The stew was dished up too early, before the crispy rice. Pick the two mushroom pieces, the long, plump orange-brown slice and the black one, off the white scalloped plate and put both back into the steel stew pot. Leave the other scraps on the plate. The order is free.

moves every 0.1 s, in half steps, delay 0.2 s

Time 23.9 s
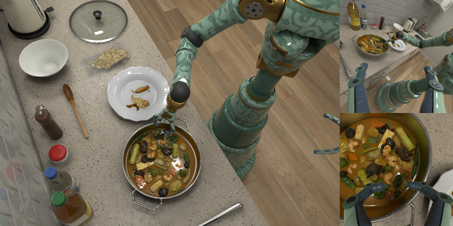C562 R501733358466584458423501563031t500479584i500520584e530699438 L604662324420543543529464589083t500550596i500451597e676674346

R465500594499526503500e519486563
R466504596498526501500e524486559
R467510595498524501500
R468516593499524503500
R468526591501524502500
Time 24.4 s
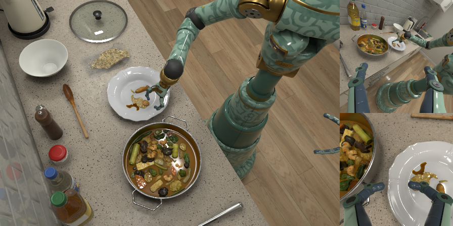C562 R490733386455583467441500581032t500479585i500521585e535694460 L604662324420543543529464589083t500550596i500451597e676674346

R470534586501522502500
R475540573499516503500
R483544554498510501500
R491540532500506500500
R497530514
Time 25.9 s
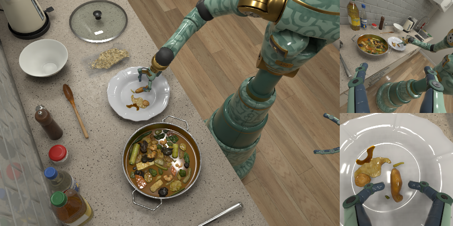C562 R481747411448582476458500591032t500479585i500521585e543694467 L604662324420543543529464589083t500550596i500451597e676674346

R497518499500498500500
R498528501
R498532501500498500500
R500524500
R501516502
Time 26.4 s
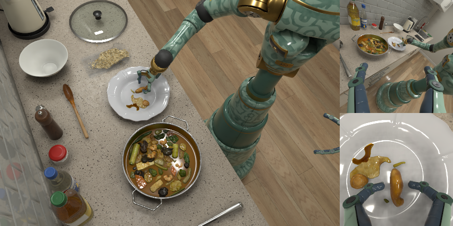C562 R481751410448582476458500591032t500479585i500521585e543695465 L604662324420543543529464589083t500550596i500451597e676674346

hold
hold
hold
Rt500505500i500495500
hold
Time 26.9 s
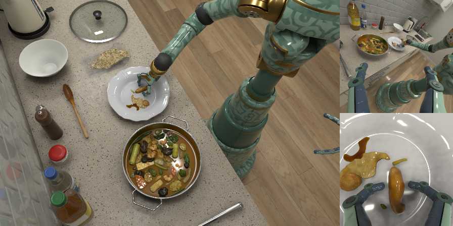C562 R480755410448582475457500590032t500479585i500521585e543697464 L604662324420543543529464589083t500550596i500451597e676674346

Rt500505500i500495500
Ri500495500
Ri500495500
Rt500497500i500497500
Rt500500499i500496498
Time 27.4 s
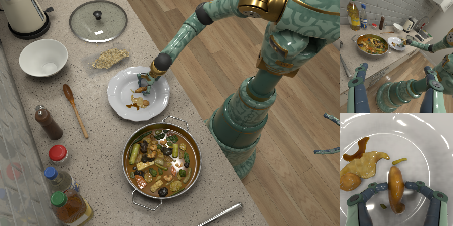C562 R480755410448582476457500590021t500484584i500516585e543697464 L604662324420543543529464589083t500550596i500451597e676674346

hold
Rt500503500i500496499
Rt500503500
hold
hold
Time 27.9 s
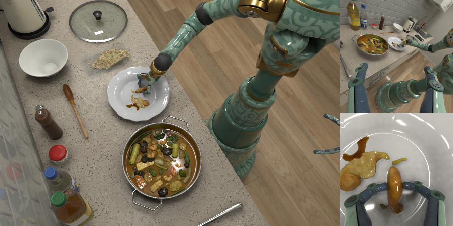C562 R480755410448582476457500590020t500483584i500513584e543697464 L604662324420543543529464589083t500550596i500451597e676674346

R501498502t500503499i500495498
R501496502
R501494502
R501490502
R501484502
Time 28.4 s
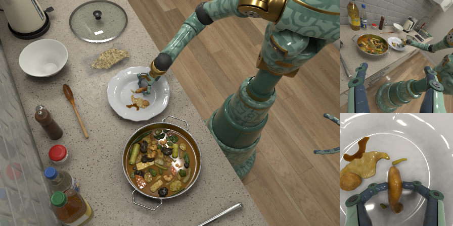C562 R480754410448582476457500590018t500484584i500512585e543697464 L604662324420543543529464589083t500550596i500451597e676674346

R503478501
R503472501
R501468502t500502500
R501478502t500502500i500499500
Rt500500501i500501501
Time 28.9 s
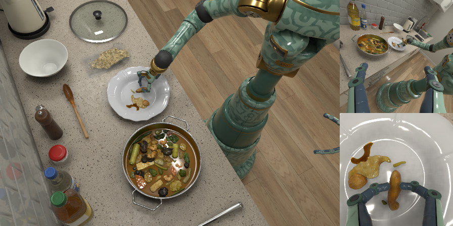C562 R480749410448582476457500590012t500486583i500509583e542694466 L604662324420543543529464589083t500550596i500451597e676674346

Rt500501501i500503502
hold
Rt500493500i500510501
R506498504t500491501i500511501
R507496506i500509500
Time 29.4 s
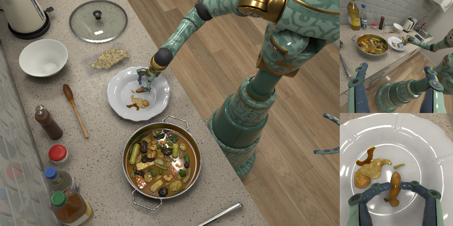C562 R480747410448582476457500590012t500488584i500511584e542694467 L604662324420543543529464589083t500550596i500451597e676674346

hold
Rt500499500
Rt500500499
hold
hold
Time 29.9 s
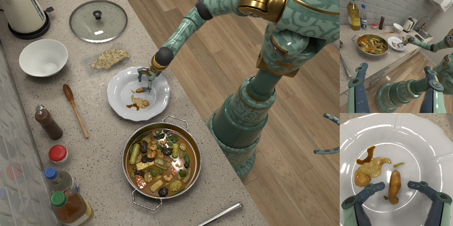C562 R481747411448582476457500590031t500479585i500521585e543694467 L604662324420543543529464589083t500550596i500451597e676674346

hold
R504508500498508501500
R504516500498518501500e507516484
R502512499500514500500
hold
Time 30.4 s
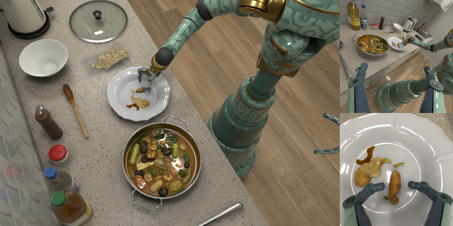C562 R481748411448582476459500591031t500479584i500521585e543695467 L604662324420543543529464589083t500550596i500451597e676674346

hold
hold
R503506503500504496500
R503512501503506492500
R502518499503506492500
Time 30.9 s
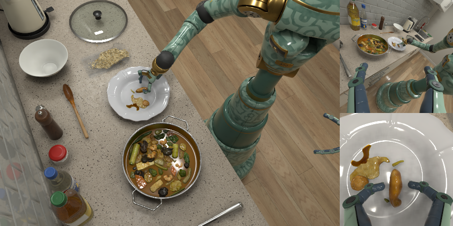C562 R481750410446582480465500594031t500479584i500521585e544696465 L604662324420543543529464589083t500550596i500451597e676674346

R500520500503506492500
R502516504
R501510502
hold
hold
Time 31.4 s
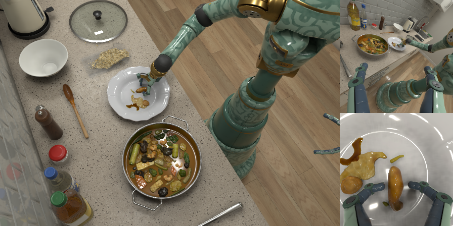C562 R481754410451586485470500595031t500479584i500521585e542698462 L604662324420543543529464589083t500550596i500451597e676674346

hold
Rt500505500i500495500
hold
hold
Ri500495500
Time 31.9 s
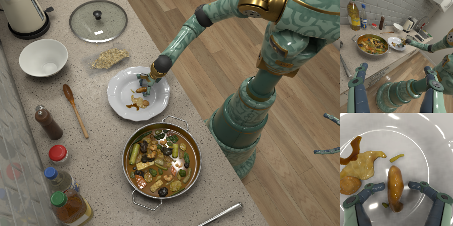C562 R481755410451586485470500595027t500481584i500519584e542698462 L604662324420543543529464589083t500550596i500451597e676674346

Ri500495500
Rt500502501
Rt500499500i500499500
Rt500500499i500497498
hold
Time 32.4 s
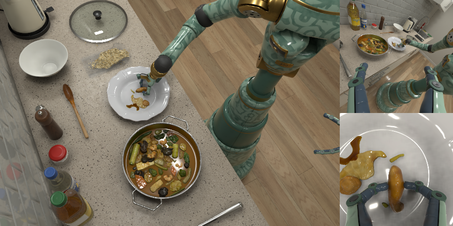C562 R481755410451586484470500595020t500484584i500515585e542698462 L604662324420543543529464589083t500550596i500451597e676674346

Rt500502500i500496499
hold
hold
hold
Ri500496499
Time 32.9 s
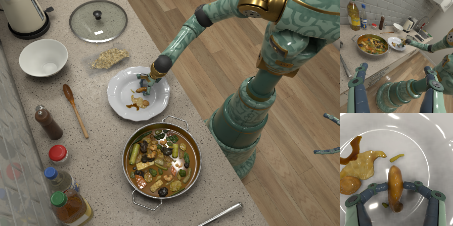C562 R481755410451586484470500595019t500484584i500514584e542698462 L604662324420543543529464589083t500550596i500451597e676674346

hold
hold
hold
hold
hold
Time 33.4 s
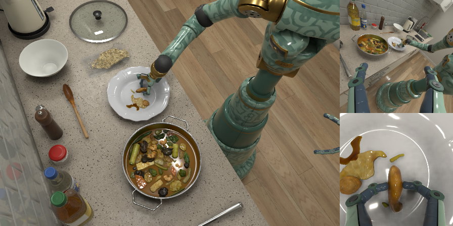C562 R482755410451586484470500595018t500484584i500513585e542698462 L604662324420543543529464589083t500550596i500451597e676674346

hold
hold
hold
R501498502
R501496502
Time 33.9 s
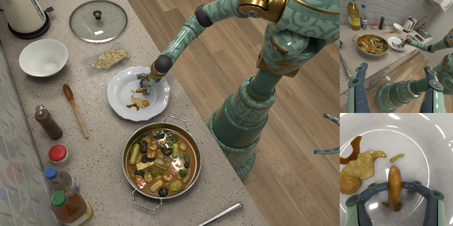C562 R482755410451586484470500595018t500484584i500513585e542698462 L604662324420543543529464589083t500550596i500451597e676674346

R501494502t500503499
R501492502
R501490502
R501488502
R501482502
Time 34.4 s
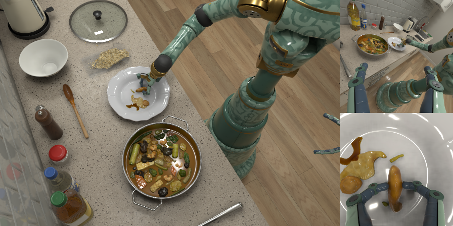C562 R482754410451586485470500595018t500484584i500513585e542697463 L604662324420543543529464589083t500550596i500451597e676674346

R503478501
R503476501
R501474502
R501482502
hold
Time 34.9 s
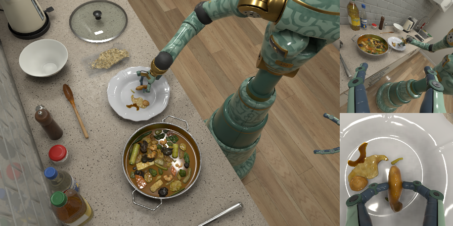C562 R482749410451586485470500595017t500484584i500513585e541695465 L604662324420543543529464589083t500550596i500451597e676674346

hold
hold
hold
R502486499
R501470493
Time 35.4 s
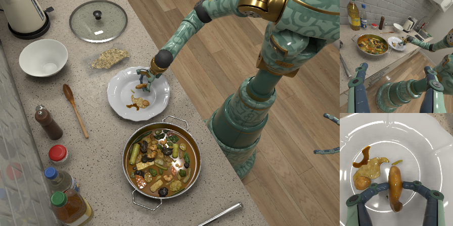C562 R482747410451586484470500595017t500484584i500513585e541695465 L604662324420543543529464589083t500550596i500451597e676674346

R504456472500492500500
R508448449498484501500
R512450424498476501500
R514460408499470503500t500503499i500496498
R515470399499464503500
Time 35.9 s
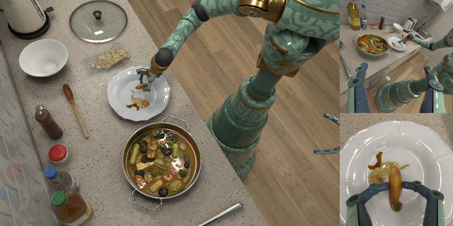C562 R482739404452586481464500593017t500484584i500513585e538693464 L604662324420543543529464589083t500550596i500451597e676674346

R514480397498462501500e458502439
R514490397498462501500e466506432
R515496394499462503500
R515502394497464503500
R516512396498468501500
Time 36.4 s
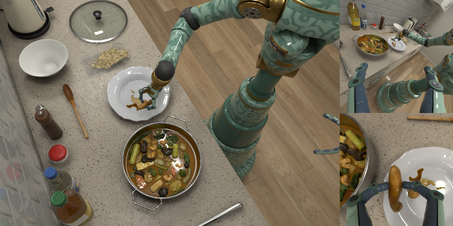C562 R486733377459585466436500577017t500485584i500513585e527693450 L604662324421543543529464589083t500550596i500451597e676674346

R516522401498474501500
R514530408498480501500
R512536428
R509540453
R506532478
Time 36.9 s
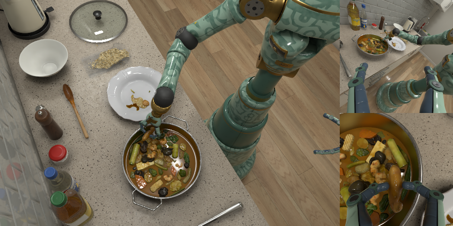C562 R490738347469584455417500556017t500485584i500513585e525696424 L604662324420543543529464589083t500550596i500451597e676674346

R502520495t500502499i500497499
R500508500t500501500i500499500
R501502502t500499500i500501500
Rt500496500i500503500
Rt500494500i500506500
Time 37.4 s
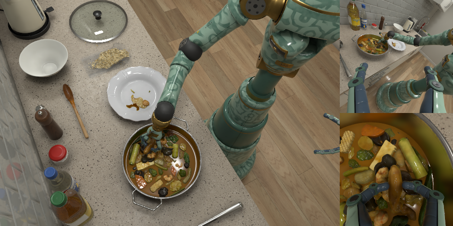C562 R491745342469584455417500556017t500485585i500513585e527697419 L604662324420543543529464589083t500550596i500451597e676674346

Rt500496500i500506500
hold
hold
hold
Rt500501500
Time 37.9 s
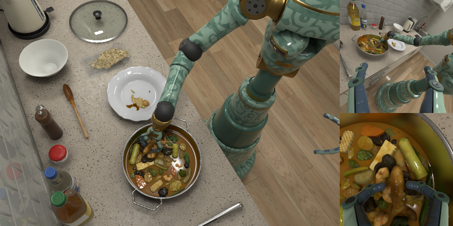C562 R491745342469584455417500556028t500480585i500519585e527697419 L604662324420543543529464589083t500550596i500451597e676674346

hold
hold
R502486504e504502498
R504472505t500494500i500506500
R507452508t500489502i500510502
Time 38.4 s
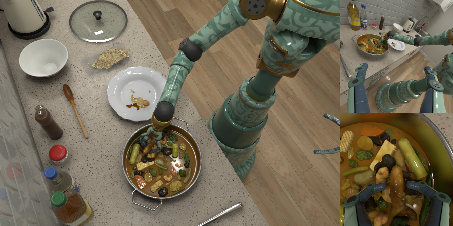C562 R491745342469584455417500557028t500481585i500519585e527697419 L604662324420543543529464589083t500550596i500451597e676674346

R512436514
R524426527
R534422536t500497500i500503500
R542426545t500499499e489490548
R546436550e494492548
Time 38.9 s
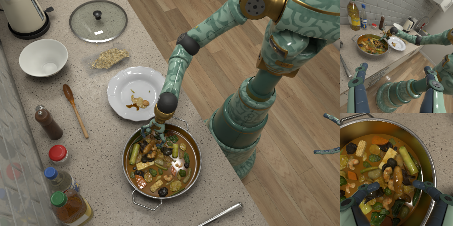C562 R494729346469584455418500557048t500470586i500529587e523695428 L604662324421543543529464589083t500550596i500451597e676674346

R546446550e495490545
R543458547e499490539
R534470536
R522482523
R512492513
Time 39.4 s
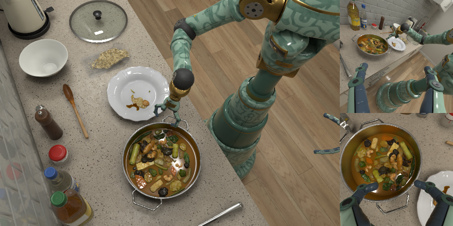C562 R506715358469584455417500556050t500469585i500530587e522692440 L604662324420543543529464589083t500550596i500451597e676674346

hold
R501498502
hold
hold
hold
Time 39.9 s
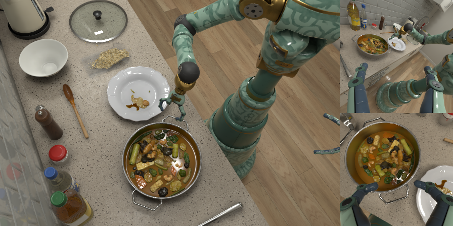C562 R508714360469584455417500556050t500469585i500530587e522692441 L604662324420543543529464589083t500550596i500451597e676674346

hold
hold
hold
hold
hold
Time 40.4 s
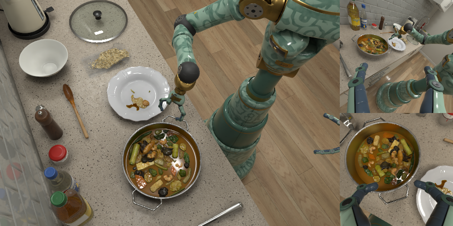C562 R508714360469584455417500556050t500469585i500530587e522692441 L604662324420543543529464589083t500550596i500451597e676674346

hold
hold
hold
hold
hold
